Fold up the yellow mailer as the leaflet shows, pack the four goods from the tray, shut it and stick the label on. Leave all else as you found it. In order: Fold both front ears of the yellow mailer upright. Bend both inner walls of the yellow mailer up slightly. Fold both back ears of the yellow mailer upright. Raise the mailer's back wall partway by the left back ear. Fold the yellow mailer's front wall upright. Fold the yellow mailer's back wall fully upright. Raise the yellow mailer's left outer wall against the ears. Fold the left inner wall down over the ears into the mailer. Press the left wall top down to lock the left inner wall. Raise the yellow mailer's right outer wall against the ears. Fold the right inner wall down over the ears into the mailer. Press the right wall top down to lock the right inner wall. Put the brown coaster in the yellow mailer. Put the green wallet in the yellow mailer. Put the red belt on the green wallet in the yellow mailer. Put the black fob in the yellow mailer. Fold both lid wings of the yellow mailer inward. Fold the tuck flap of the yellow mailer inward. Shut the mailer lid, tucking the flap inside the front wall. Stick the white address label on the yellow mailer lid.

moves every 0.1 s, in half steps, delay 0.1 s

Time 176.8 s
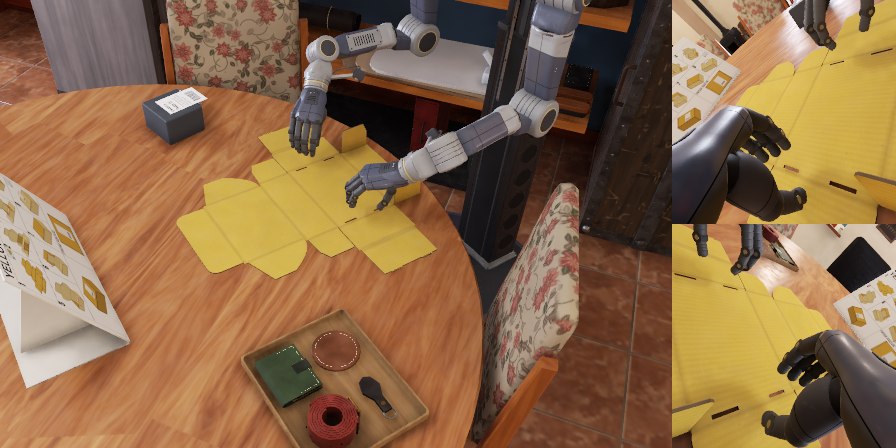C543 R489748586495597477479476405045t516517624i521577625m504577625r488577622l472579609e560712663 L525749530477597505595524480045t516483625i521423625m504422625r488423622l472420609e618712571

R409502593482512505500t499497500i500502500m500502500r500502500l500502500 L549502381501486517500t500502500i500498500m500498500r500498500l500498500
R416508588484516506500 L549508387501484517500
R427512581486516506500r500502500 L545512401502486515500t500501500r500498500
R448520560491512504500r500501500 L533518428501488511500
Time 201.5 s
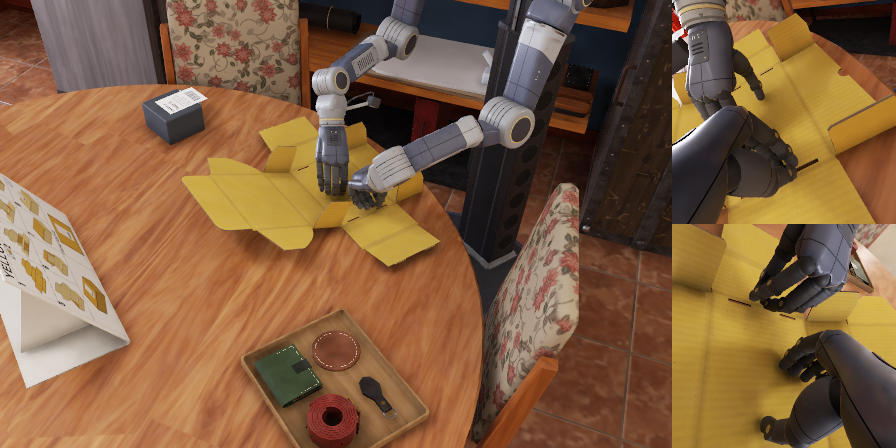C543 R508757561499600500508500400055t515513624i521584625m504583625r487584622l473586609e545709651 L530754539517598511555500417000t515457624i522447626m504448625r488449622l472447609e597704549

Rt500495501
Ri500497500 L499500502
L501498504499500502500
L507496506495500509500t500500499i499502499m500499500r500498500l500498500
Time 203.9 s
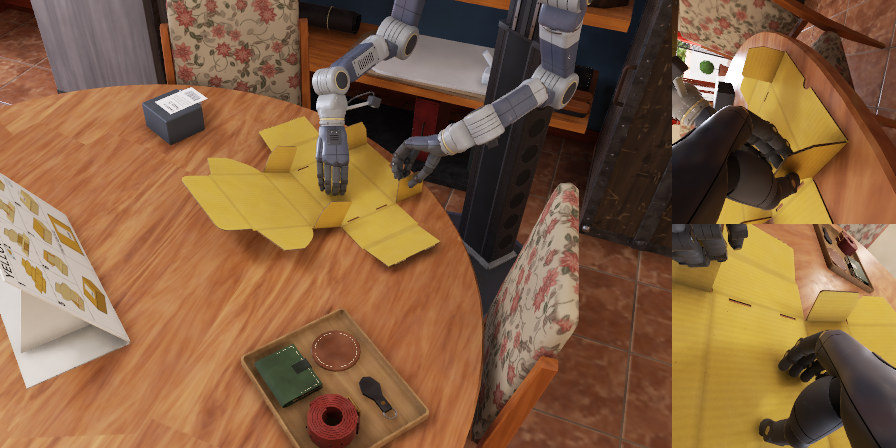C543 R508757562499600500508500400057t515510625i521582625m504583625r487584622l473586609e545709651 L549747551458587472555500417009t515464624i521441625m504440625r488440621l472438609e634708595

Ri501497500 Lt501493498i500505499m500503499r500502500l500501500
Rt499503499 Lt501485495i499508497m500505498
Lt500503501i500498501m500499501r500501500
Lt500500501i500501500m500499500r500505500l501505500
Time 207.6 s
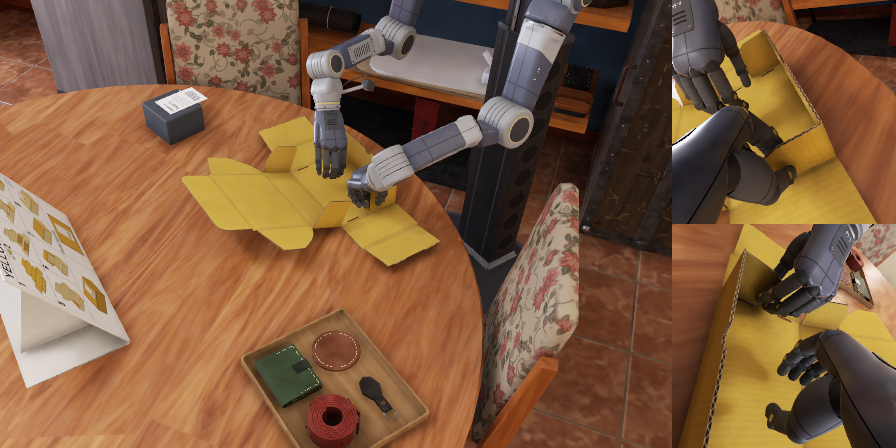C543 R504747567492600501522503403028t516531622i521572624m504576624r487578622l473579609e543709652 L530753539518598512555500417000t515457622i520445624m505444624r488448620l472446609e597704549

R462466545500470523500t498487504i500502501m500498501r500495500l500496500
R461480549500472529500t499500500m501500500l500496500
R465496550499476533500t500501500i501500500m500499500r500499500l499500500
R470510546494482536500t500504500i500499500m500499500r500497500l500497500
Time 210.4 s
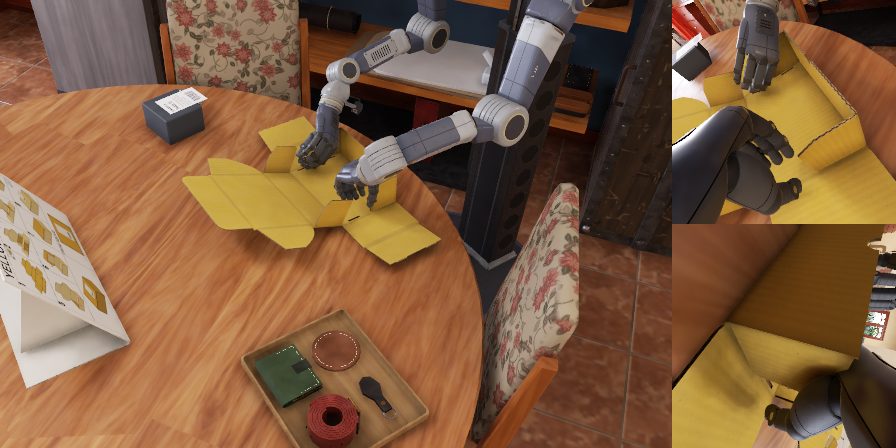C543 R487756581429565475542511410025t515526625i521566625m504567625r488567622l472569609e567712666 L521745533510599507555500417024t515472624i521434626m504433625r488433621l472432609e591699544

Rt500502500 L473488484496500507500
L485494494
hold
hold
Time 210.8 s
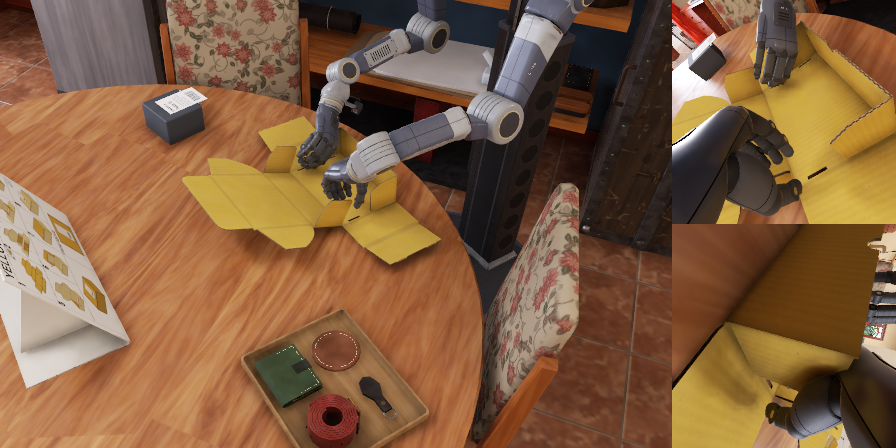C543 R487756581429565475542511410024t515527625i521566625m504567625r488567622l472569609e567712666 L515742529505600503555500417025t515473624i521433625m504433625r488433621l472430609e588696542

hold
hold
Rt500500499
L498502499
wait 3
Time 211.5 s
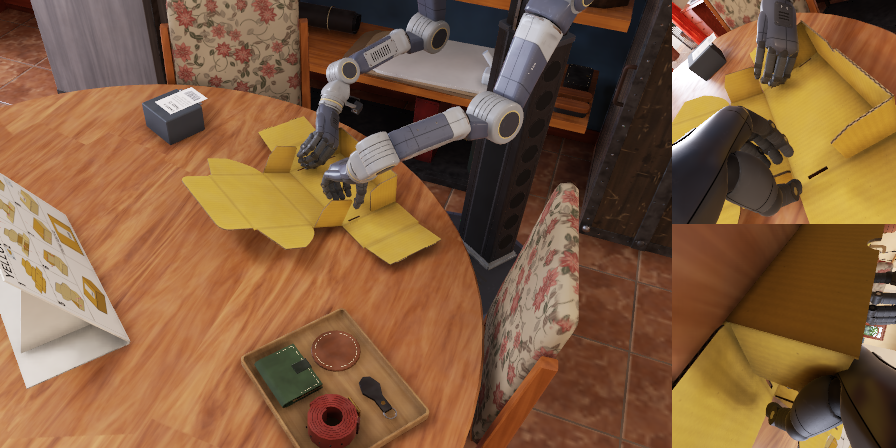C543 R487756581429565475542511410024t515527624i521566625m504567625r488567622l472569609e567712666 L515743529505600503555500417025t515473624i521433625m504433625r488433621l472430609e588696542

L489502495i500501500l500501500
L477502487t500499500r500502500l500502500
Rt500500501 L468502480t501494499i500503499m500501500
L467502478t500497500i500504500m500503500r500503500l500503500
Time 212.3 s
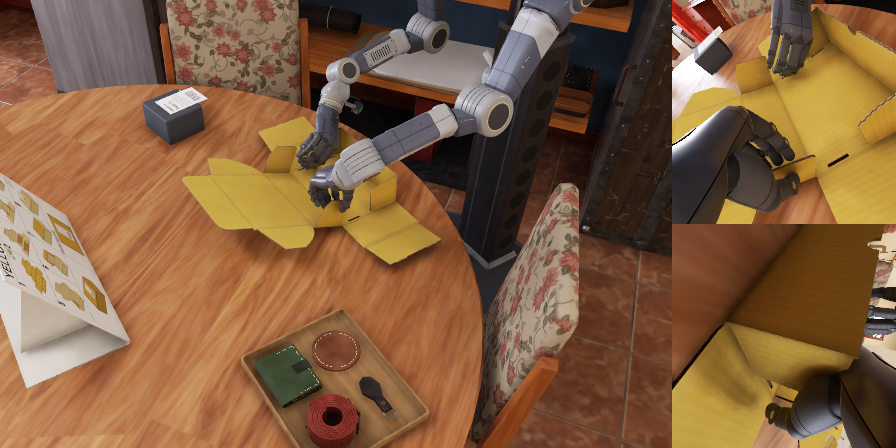C543 R487756581429565475542511410025t515527625i521566625m504567625r488567622l472569609e567712666 L508743524505600504555500417010t516463622i521440624m504436625r488438621l472436609e580689538

Lt499505502i500497501m500499500
Lt501490497i500505498m500503499
Lt500500501i500501500m500501500
Lt501496499i500503500m500502500
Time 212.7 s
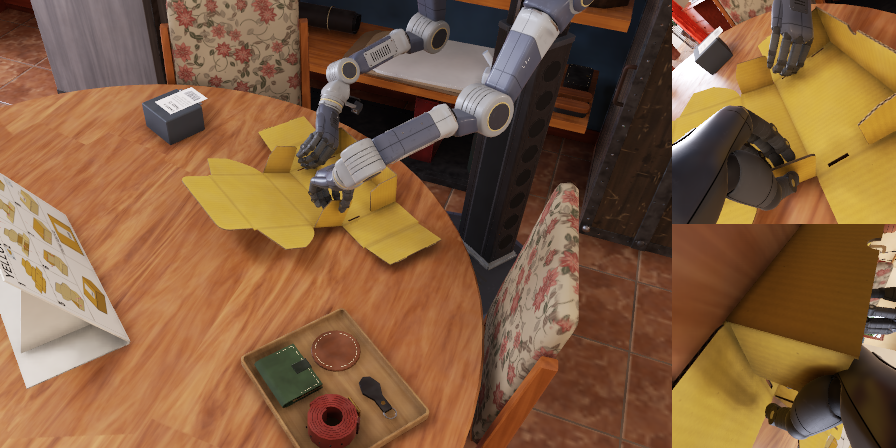C543 R487756581429566475542511410025t515527625i521566625m504567625r488567622l472569609e567712666 L508743524505600503555500417006t515462623i521442624m504440625r488440621l472437609e580689538

Lt501490496i499506498m500503499
Lt501487495i499508498m500504499r500502500l501502500
Lt500492497i500505498r500506500l500505500
Rt500501499 Lt501489496i500509497m500503499r500506500l500506500
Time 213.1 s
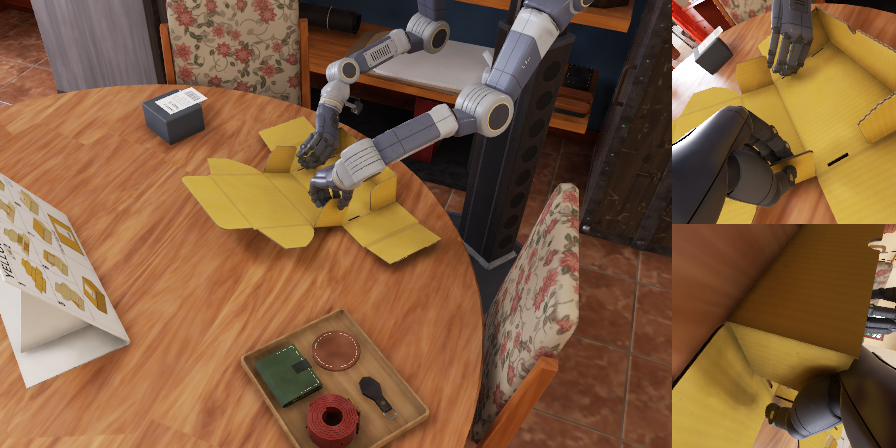C543 R487756581429565475542511410025t515527625i521566625m504567625r488567622l472569609e567712666 L508743524505600503555500417000t516458622i520444624m504443624r488441621l472438609e580689538

Lt503479490i500514494m500506497
L499500502498500501500t503477488i499515493r500504498
L503500503496500505500t503476488i499515493m501506497r501505498l501502500
L510502507493500510500i498516493
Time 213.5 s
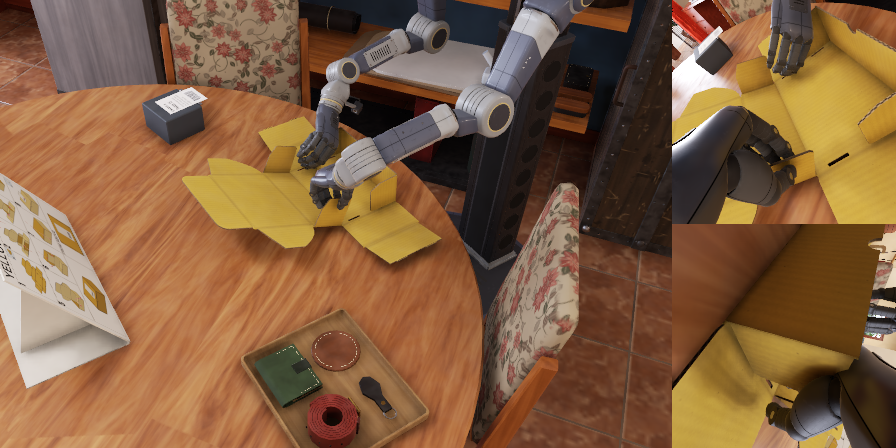C543 R487756581429566475542511410024t515527624i521566625m504567625r488567622l472569609e567712666 L508743524504600502555500417000t516457621i521445624m504444624r487444622l472444609e581690538

L519502514485500523500r501504498
L529502521478500533500m500507498l500502499
Rt500500501 L535506524472498540500
L533508524469498543500
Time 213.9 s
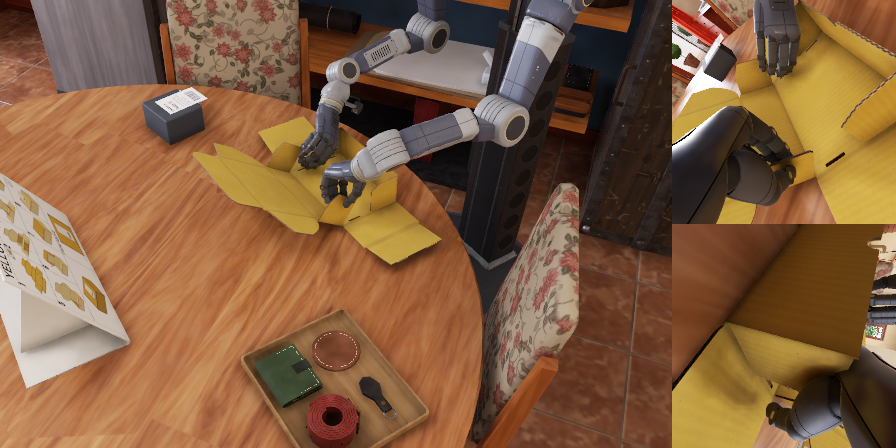C543 R487756580429566475542511410024t515527624i521566625m504567625r488567622l472569609e567712666 L512743527484598490555500417000t515457622i519445624m504444624r488445621l472445609e592700545

R501522498 L530512525468500545500
L531516523470500546500
L529522523474500538500
L526526520479500529500
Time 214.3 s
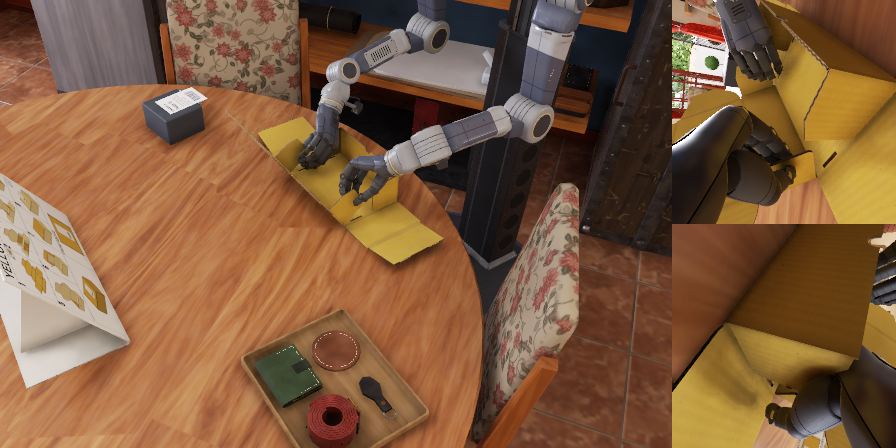C543 R487756580429565475542511410024t515527625i521566625m504567625r488567622l472569609e567712666 L517745530456585471555501417000t515457622i519445624m504445624r488445621l472446609e612711564

L522526517486500519500
L518530516493500509500i501517493m500506497r500502499l501500500
L513528512
L509522507
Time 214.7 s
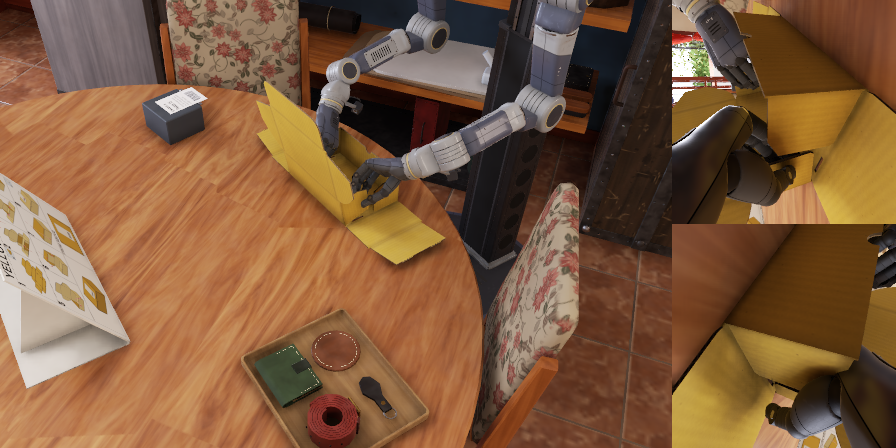C543 R487756580428565475542511410024t515527625i521566625m504567625r488567622l472569609e566712666 L522750534443572462555500417000t515457622i523445625m504445624r488446621l473446609e622712576

Rt500501499
hold
L497510503
hold
L499510504t504475488i493516492r500501500
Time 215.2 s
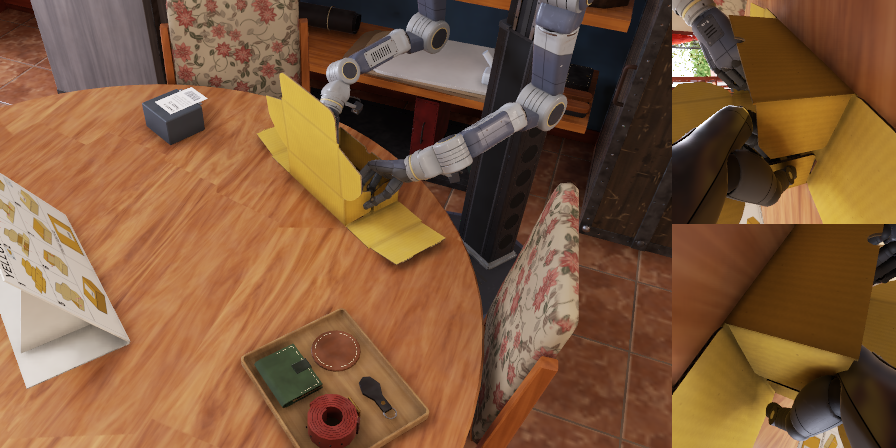C543 R487756580429565475542511410024t515527624i521566625m504567625r488567622l472569609e566712666 L523751534442572461556500417000t516458622i527446625m503446624r488446621l473446609e623712578

L503512505503498497500
L507512506503496497500
Rt500499500 L509508507503496497500t508476488m501507497r500502499
Rt500499501 L509508507501496498500
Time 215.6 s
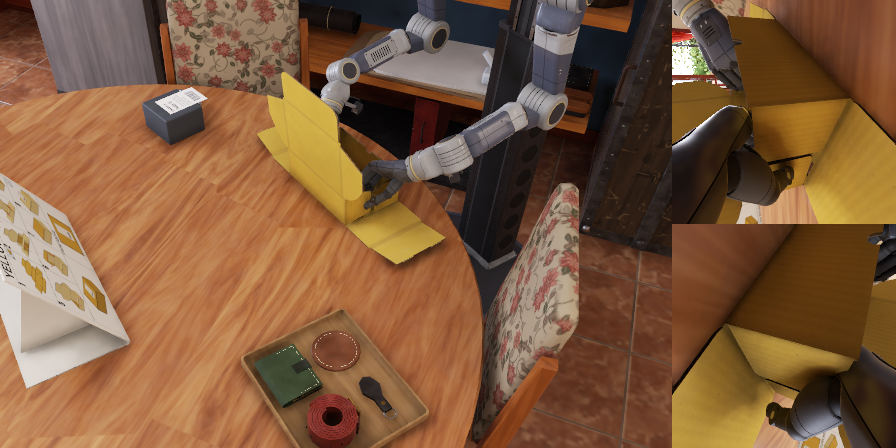C543 R487756580429565475542511410024t515527624i521566625m504567625r488567622l472569609e567712666 L524752535443572461557500418000t512457622i518445625m503445624r488445621l472445609e624712579

L505508504501496498500
Lm501507496l499500500
Rt501501500
hold
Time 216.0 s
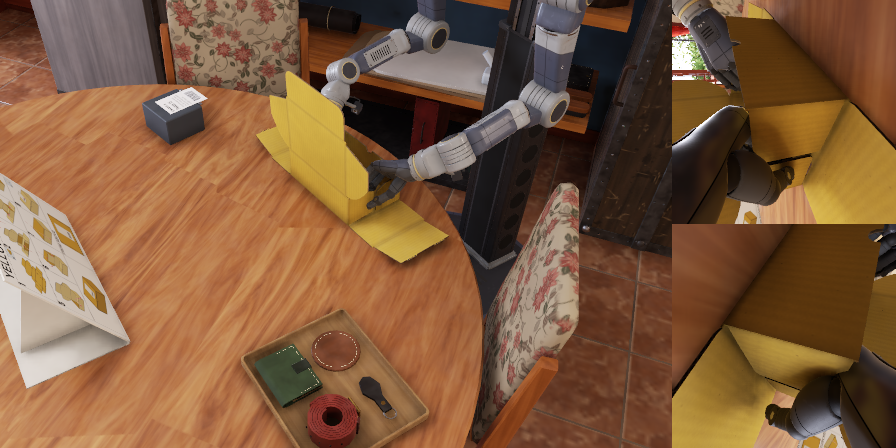C543 R486756581429565475542511410025t515526625i521566625m504567625r488567622l472569609e566712666 L526752535444572459559500419000t513457622i517445624m504445624r487445621l472445609e626711581

Rt501503500r500497500l500497500 Lt509475487
R503522497493494509500t500507499i500498500m500499500r500494500l500494500 Lt510475487i502518492
Rt501512497i500495499m500498499r500495500l500495500 Ll499501500
R503522497494492507500t501519494i500491497m500495498
R505522497494490507500t503524490i499487496m500493498
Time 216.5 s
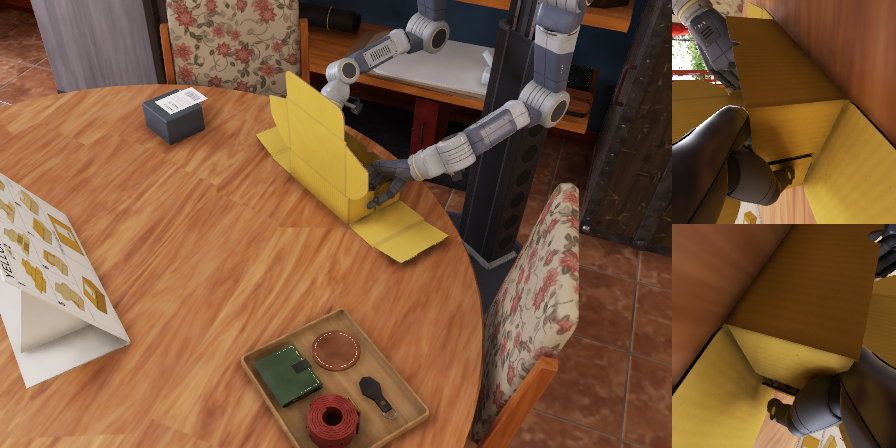C543 R487756580429565474543511410015t516534623i521563625m504565625r488562622l472564609e566712666 L526752535444572459559500419000t513457622i517445624m504445624r487445621l471445609e626711581

R505522497493490509500t503524489i499488496m500493498
R503522497493490509500t503520490i499489496m500494498r500495498l500499500
R505522497t502518491l500498500
R505522497492492506500
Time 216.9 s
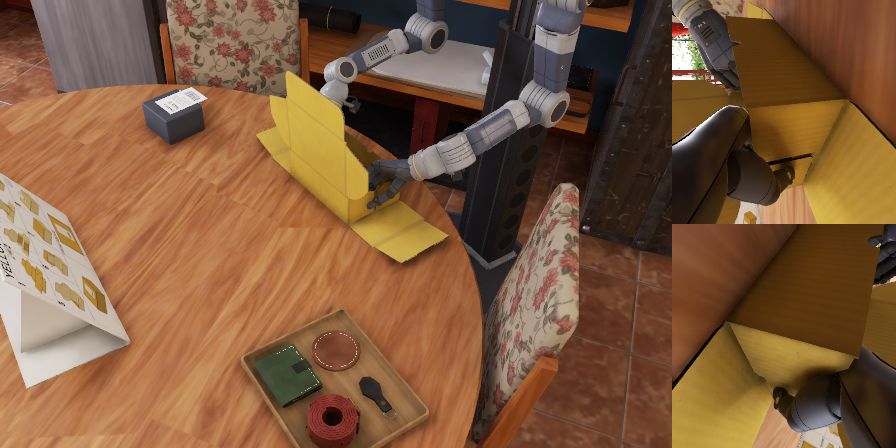C543 R487756580430565472547512412000t516545619i520559623m504560623r487560621l472563609e566712666 L526752535444572459559500419000t514457622i517445624m504445624r487445621l471445609e626711581

R503522497492492506500
Ri500488496
R502522499
Lt508480491i503515493m500505498r500501500
Lt503493497i501505498m500502499
Lt500501500i499499500m500499500r500499500l500499500
Lt500502500i498498500m500498500r500498500l500498500
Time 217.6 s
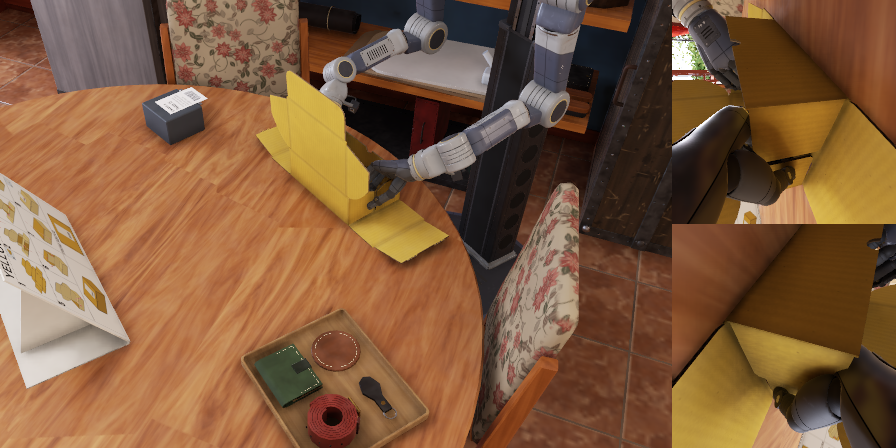C543 R487756580431566470548512413000t516545619i520559624m504560623r487559621l472562609e565712665 L526752535444572459559500419000t514458622i518445625m504445624r487445621l471445609e626711581

Lt500503500i499497500m500497500r500496500l500497500
Ll500497500
Lm500499500
Lt501503500i501499500m500499500r500498500l500494500
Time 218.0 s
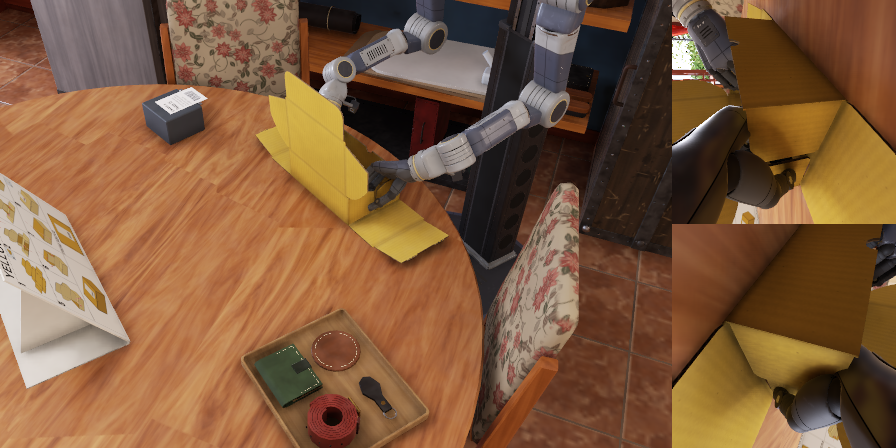C543 R487756579431566470548511413000t516545619i520558624m504560623r487559621l472562609e565712665 L526753535445573460559500419004t513461622i516442625m504442624r487441621l471442609e626712581

Lt501505502i501497501m500498501r500497500l500494500
L499496502t501505502i503497501m500497501l501495500
L503488505501500498500t501507502i503495501m500495501r500496500l501495500
L509470507504500495500l501497500
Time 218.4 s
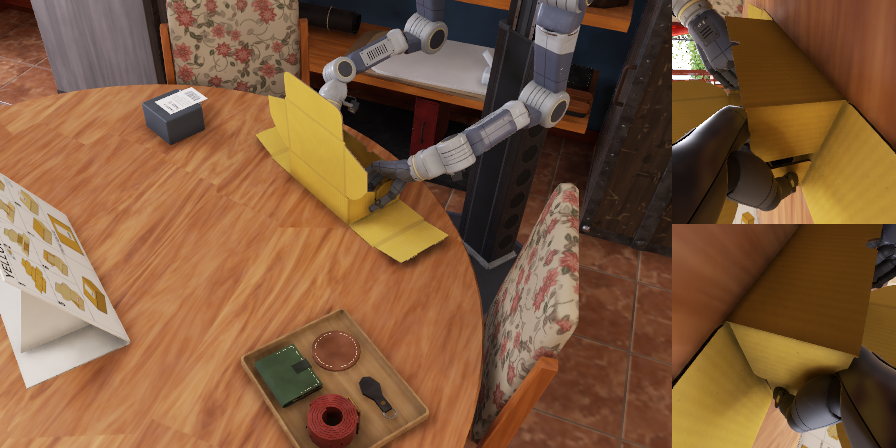C543 R487755579431565470548511413000t516545619i520558624m504560623r487559621l472562609e565712665 L526752535445573460559500419011t514466624i518439625m504440625r487438621l471436609e626711581

L512454508512500489500t500504500i502497500m500497500r500497500l501497500
L518440501521492483500t500504500i501496500m500496500r500496500l500497500
L522434490529482479500i501497500
L525450472538468484500t500505500i500495500m500495500r500496500l500496500
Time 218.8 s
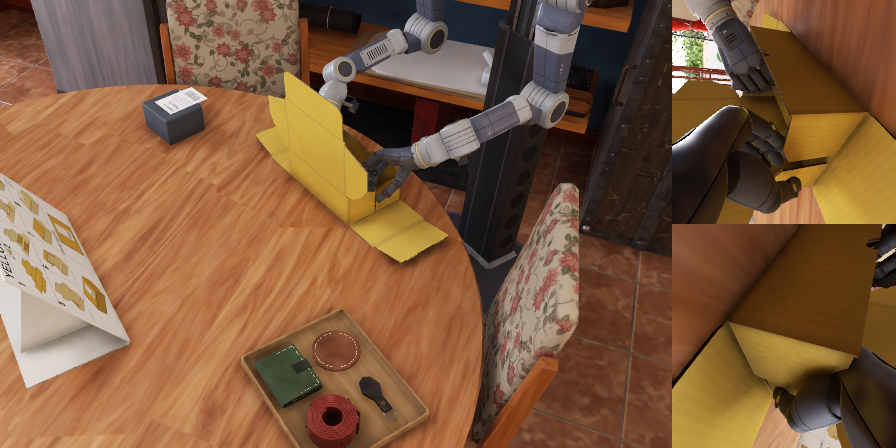C543 R487755579431565470548511413000t516545619i520558624m504560623r487559621l472562609e565712665 L529743537451580465561502421021t515471624i521435626m504435625r487434621l473432609e625712579

L526470453544452492500i500497500
L525486441547440497500t500505500i500495500m500495500r500495500l500495500
L527492435548434499500i500497500m500497500r500497500
L527496433548434501500t500505500i500495500m500495500r500495500l500495500
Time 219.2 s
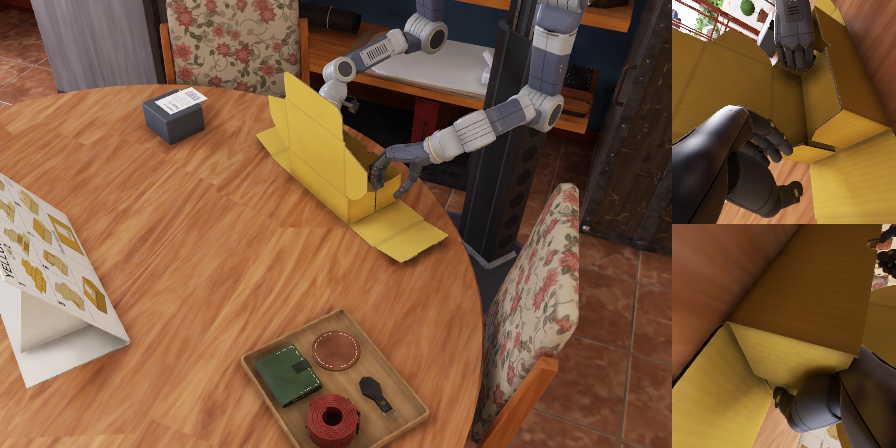C543 R487755579431565470548511413000t516545619i520558624m504560623r487559621l472562609e565712665 L536735528467592479583518448031t515476624i521430626m504430625r487430621l473428609e621712576

L528502431543434504500i500497500m500497500l500497500
L530516425531438507500t500505500i500495500m500495500r500495500l500495500
L531530420520440512500i500497500m500497500l500497500
L531544415508444517500t500505500i500496500m500496500r500496500l500496500
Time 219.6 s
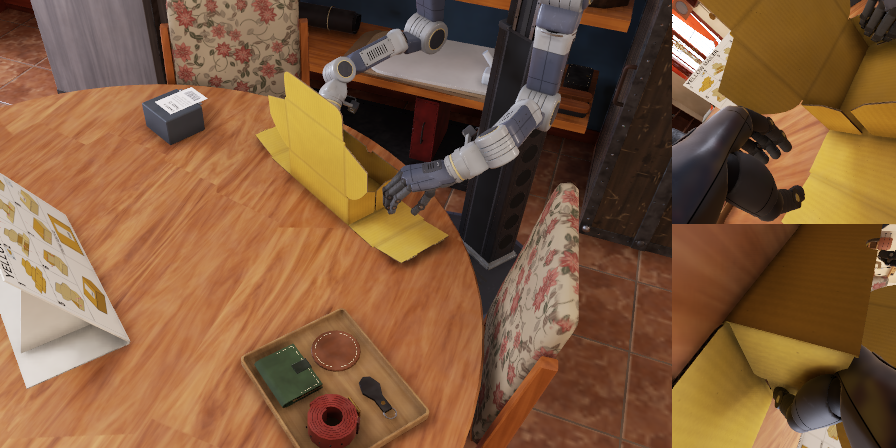C543 R487755579431565470548511413000t516545619i520558624m504560623r487559621l472562609e565712665 L543736513470595494595530501041t515481624i521425626m504425625r487425621l473423609e621712576

L530556417499450518500
L525560434496462513500i500497500m501498500r500497500l500497500
L516558459496476507500t501502500
L505544481497488503500m500499500
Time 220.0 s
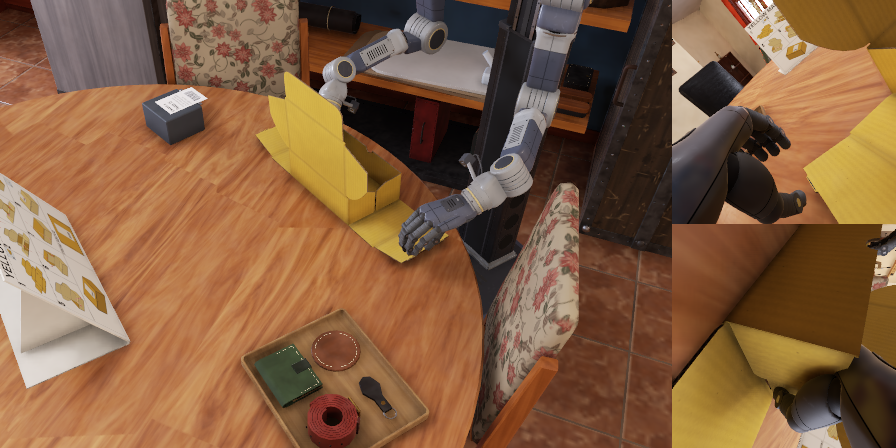C543 R487755579431565470548511413000t516545619i520558624m504560623r487559621l472562609e565712665 L549747495462591485584540535049t514485624i521421626m504421625r487421621l473419609e622712579

L500528494
L498514499
hold
hold
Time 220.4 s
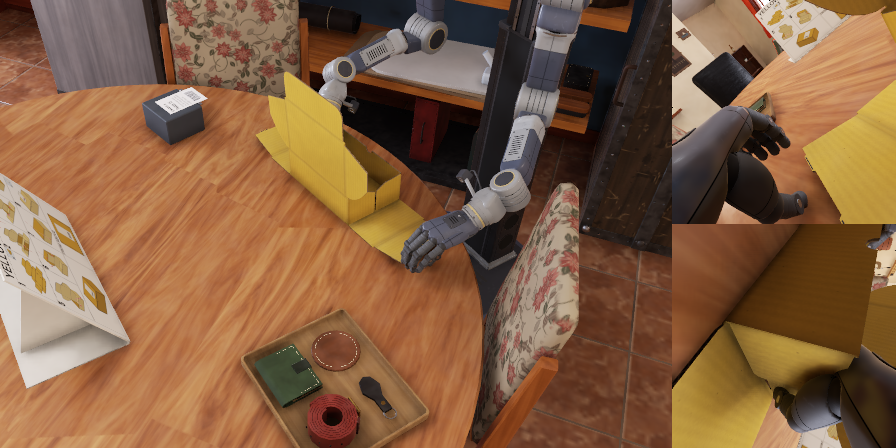C543 R487755579431565470548511413000t516545619i520558624m504560623r487559621l472562609e565712665 L550754492462591482582542539051t515486624i521420626m504420625r487420621l473418609e622712579

hold
hold
hold
L496500501
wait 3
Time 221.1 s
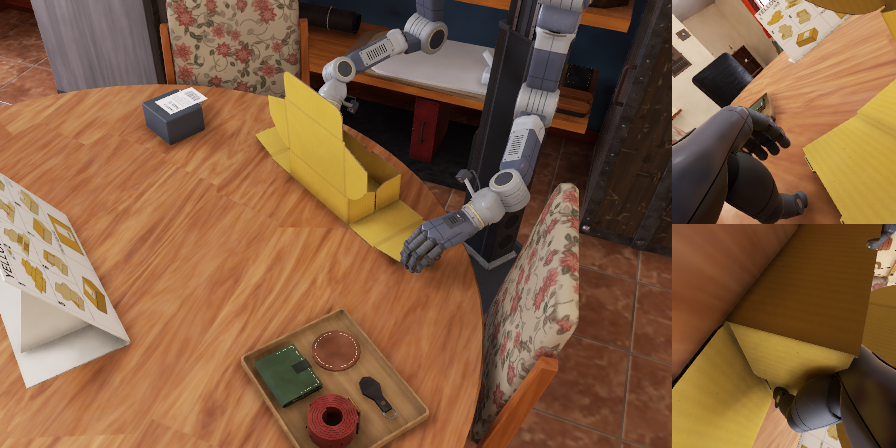C543 R487755579431565470548511413000t516545619i520558624m504560623r487559621l472562609e565712665 L550754492462591482582542539051t515486624i521420626m504420625r487420621l473418609e622712579

L489500501498508501500
L479500500497518503500
L470502502498528506500
L463502504497532510500t500501500i500499500m500499500r500499500l500499500
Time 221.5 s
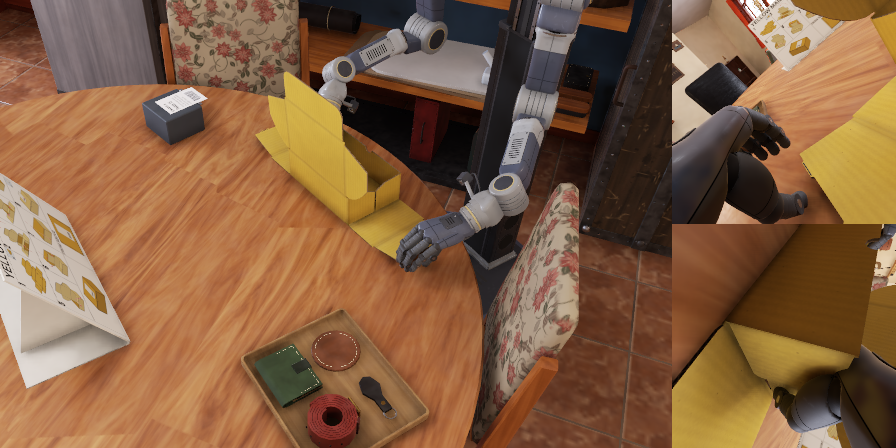C543 R487755580431565470548511413000t516545619i520558624m504560623r487559621l472562609e565712665 L547754493459590485584544531051t515486624i521420626m504420625r487420621l473418609e620712577

L468500510497528512500
L477498516497520510500t500503500i500498500m500497500r500498500l500498500
L481492522500514508500m500498500l500498500
L482484526500512508500t500504500i500497500m500497500r500497500l500497500
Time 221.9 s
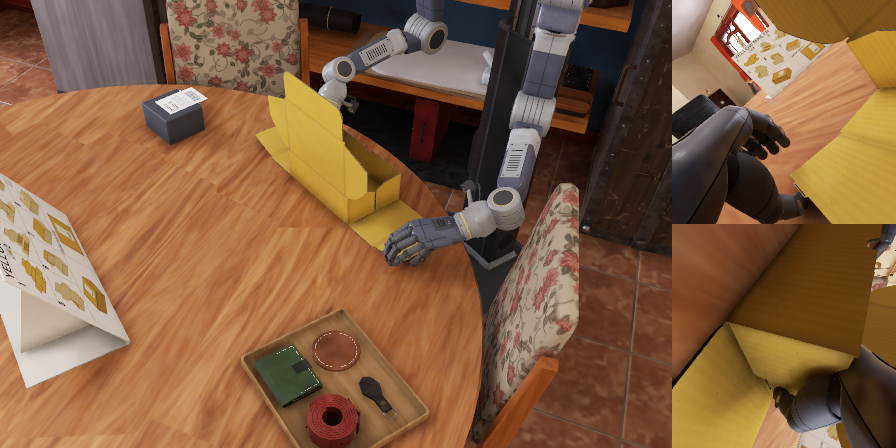C543 R487755579431565470549511413000t516545619i520558624m504560623r487559621l472562609e565712665 L541754495450586491585551514054t515488624i521419626m504418625r487418621l473416609e617712570

L485466531499512510500t500503500
L485450539499514510500t501504500i500497500m500497500r500496500
L488442551499518510500t503502500l500498500
L490438555501522513500t503503500i500497500m500497500l500498500
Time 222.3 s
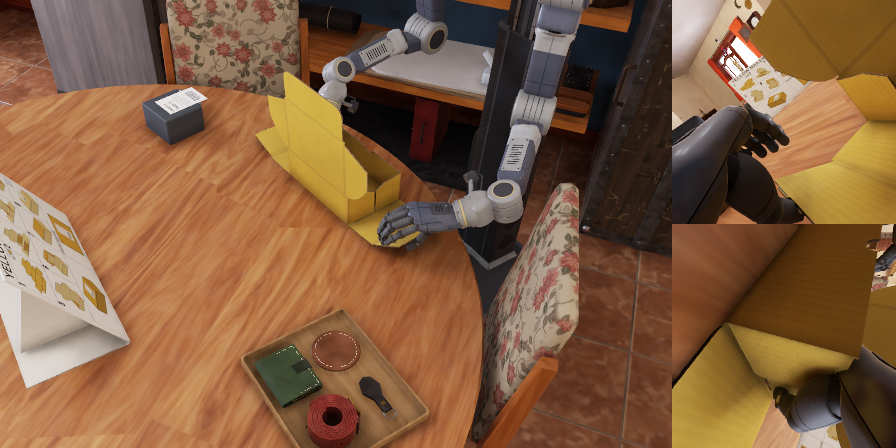C543 R487755579431565469549511413000t516545619i520558624m504559623r487559621l472562609e565712665 L538745502443582496582557505062t513493624i521416626m504415625r487415621l473413609e618712572

L493444562501528511500l500499500
L493450567502534509500t503501500r501499500l500499500
L490458570501538504500
L485462573500542500500t502499501i500499500r500499500l500499500
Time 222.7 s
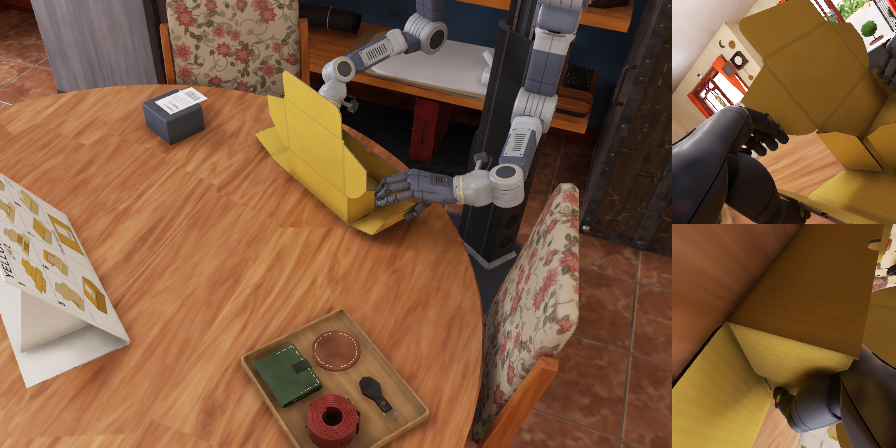C543 R487755579431565469549511413000t516545619i520559624m504559623r487559621l472562609e565712665 L537733517438578510577563488068t515496624i521413626m504413625r487413621l472411609e619712574

L480468576497544497500
L474474576495544496500t503499501i500498500m500498500r500498500l500499500
L466480576492544498500
L460484574489542501500t503501500i500497500m500496500r500496500l500497499
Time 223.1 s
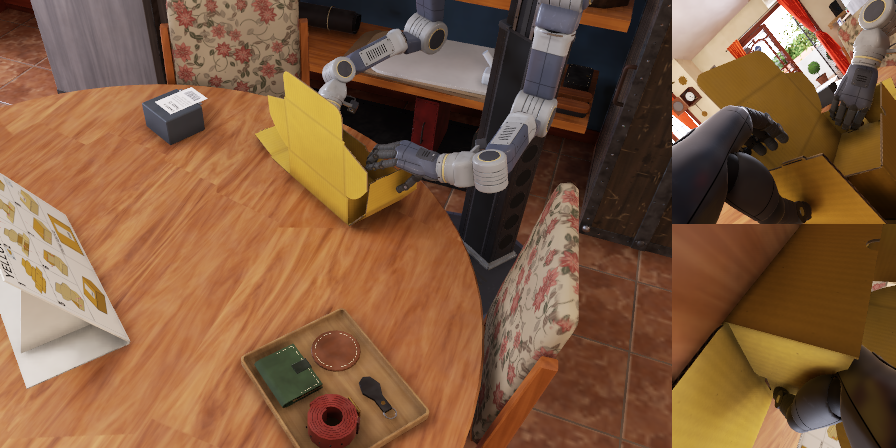C543 R487755579431565470549511413000t516545619i520558624m504559623r487559621l472562609e565712665 L533726533445579527569561461069t515496625i521412626m504412625r487412621l473410609e617712570

L460492568487536501500t502501500
L460502559487526501500t502504500i500496500m500496500r500496500l500495498e493498481
L465512548490516499500t501503500
L473518536491508495500t501506500i500495500m500495500r500495500l500496498
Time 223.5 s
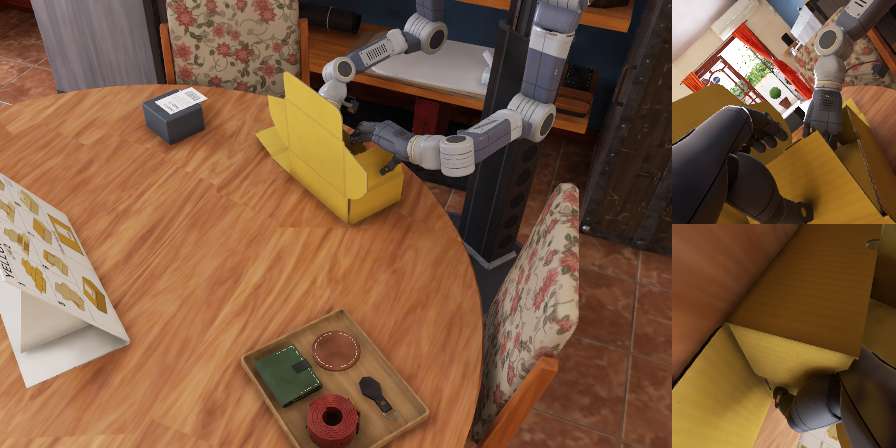C543 R487755579431565470549511413000t516545619i520558624m504559623r487559621l472562609e565712665 L525725547452582531557556440076t517499625i521408626m504408625r488408621l473407608e614711565

L478522527493504496500t500504500
L482526518497500497500t500504500i500496500m500496500r500496500l499495498
L489526509
R504522499 L498516499506498502500t499504499i500497499m501497500r500497500l499495498
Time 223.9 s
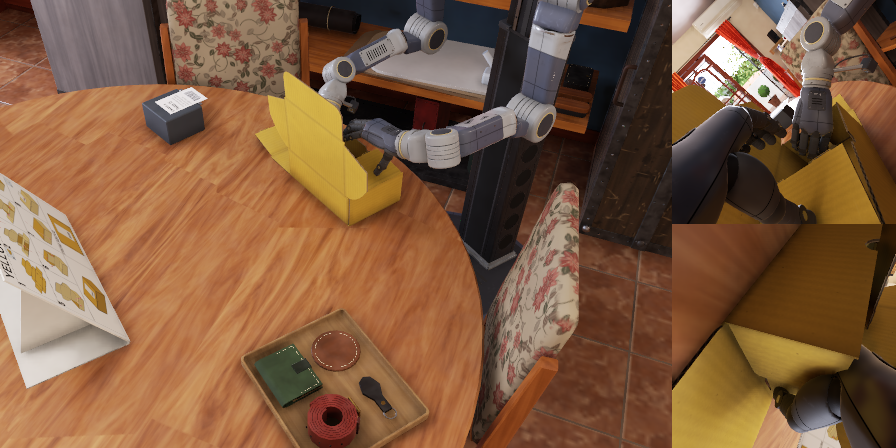C543 R487755579431565470548511413000t516545619i520558624m504559623r487559621l472562609e565712665 L522729552456585528557551436087t516505625i521403626m503403625r487403621l473404607e614711565

L509500482513494506500i500498500
L521490462520492510500t500506499i500496500m500495500r500495500l500497498
L534486445525490515500t500508498
L543490435528488518500t500508498i500497500r500497500l500497498
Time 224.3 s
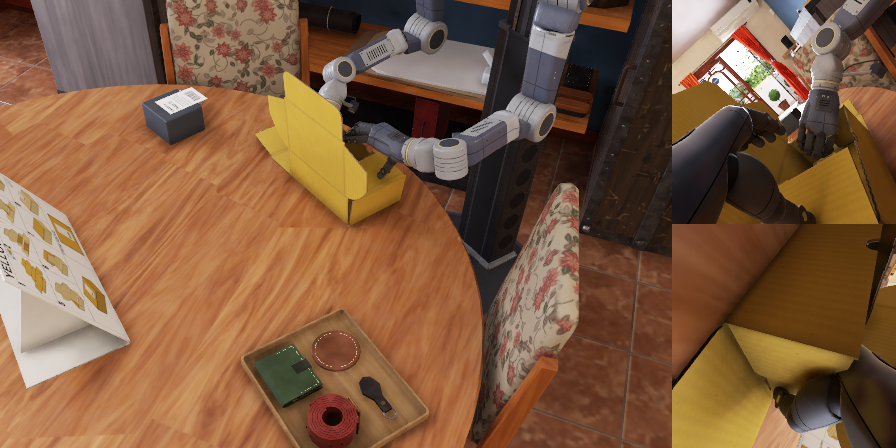C543 R487755579431565470548511413000t516545619i520558624m504559623r487559621l472562609e565712665 L525727547451580535557560443093t515507624i522399626m504399625r487399621l473401605e614711565

L546502434530486519500t500506498i500498499m500497500r500497500l499496498
L544512440526486518500t501505498i500498499m500497500r500497500l499495497
L534514454519488514500
L521510469512492510500t500501500
